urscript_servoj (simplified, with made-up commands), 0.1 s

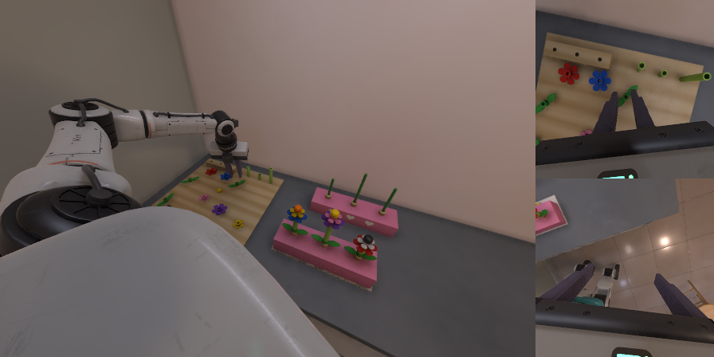R joints -29 130 54 112 128 -92 51, 366 -246 339, 0 0 -100, 0 -100 0, 128. L joints 52 91 -67 90 78 -64 51, 405 626 67, 19 20 -96, 73 -68 0, 27. Torso joints 391. Base. Head 51 40. Camera 124 66 550, 48 60 -64, 78 -63 0
right: servoj([-0.5058, 2.2721, 0.9509, 1.9527, 2.2417, -1.6032, 0.8847])
right: rq_move(0)
left: servoj([0.9029, 1.5823, -1.1634, 1.5728, 1.3544, -1.1227, 0.8917])
left: rq_move(202)
set_torso([0.391])
set_base([0.000, 0.000, 0.0000])
set_head([0.8913, 0.6929])

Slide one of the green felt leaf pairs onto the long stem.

left: servoj([0.9006, 1.5776, -1.1650, 1.5697, 1.3510, -1.1196, 0.8935])
set_base([0.000, 0.000, -0.0002])
